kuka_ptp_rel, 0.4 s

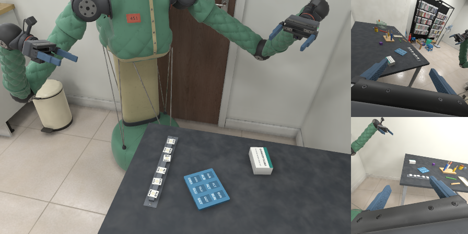R joints 1 44 33 139 -79 74 -40, 519 -363 268, 56 78 -29, 82 -44 37, 101. L joints 27 50 6 113 -72 75 -31, 705 393 299, 40 -86 -30, -90 -43 1, 110. Torso joints 601. Camera 1413 -296 704, -72 27 -64, 34 94 0

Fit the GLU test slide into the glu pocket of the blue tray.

R: PTP_REL {A1 6.76, A2 3.42, A3 -13.51, A4 -3.22, A5 -6.11, A6 -4.00, A7 4.13}
R: GRIP(84.0)
L: PTP_REL {A1 0.10, A2 0.03, A3 -0.02, A4 -0.06, A5 0.06, A6 0.05, A7 0.01}
